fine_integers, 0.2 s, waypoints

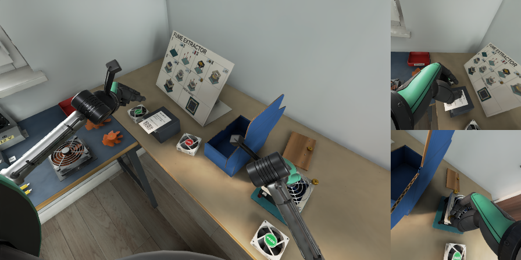R 388 -122 126, 1 0 -100, 77 -64 1, 3, tips 15 38 124, 24 56 126, 6 55 125, -10 41 66, -22 39 60. L 523 334 247, 65 -41 -64, -54 -84 0, 8, tips 15 -31 124, 15 -63 125, 7 -44 75, -10 -40 66, -21 -39 60. Base. Head 15 48. Camera 80 21 651, 64 17 -75, 26 -97 0
38833,-12221,12577,28442,13244,95,307,1540,3774,12364,2407,5648,12566,630,5515,12481,-980,4054,6585,-2161,3888,5954,52255,33400,24736,25440,-7407,11884,763,1488,-3090,12450,1518,-6312,12520,657,-4394,7452,-976,-4019,6609,-2096,-3880,5987,0,0,0,2600,8380

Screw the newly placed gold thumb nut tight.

38650,-11952,11951,29257,11360,-46,577,1533,3772,12469,2325,5667,12510,664,6027,12838,-982,4060,6594,-2141,3881,5952,52339,33379,24700,25439,-7410,11871,777,1523,-3038,12414,1565,-6247,12532,653,-4391,7459,-989,-4029,6541,-2081,-3906,5899,-3,20,5,2579,8378
